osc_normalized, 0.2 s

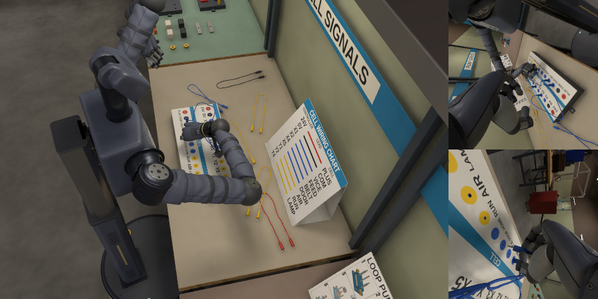R 320 156 92, 14 64 -76, -98 22 1, 0, tips 17 35 106, 19 56 108, 7 45 63, -11 43 56, -22 42 51. L 300 420 291, 51 -25 -82, 40 91 -3, 14, tips 18 -27 106, 17 -67 108, 7 -44 74, -10 -41 66, -21 -39 59. Base. Camera -10 -879 1385, 26 55 -79, 91 -42 1

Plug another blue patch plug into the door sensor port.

[-0.001, 0.001, -0.031, 0.000, 0.000, 0.000, 1.00, 0.000, 0.000, 0.000, 0.000, 0.000, 0.000, 0.000, 0.000, 0.000, 0.000, 0.000, 0.000, 0.000, 0.000, 0.000, 0.000, 0.000, 0.000, 0.000, 0.000, 0.000, 0.72, 0.000, 0.000, 0.000, 0.000, 0.000, 0.000, 0.000, 0.000, 0.000, 0.000, 0.000, 0.000, 0.000, 0.000, 0.000, 0.000, 0.000, 0.000]
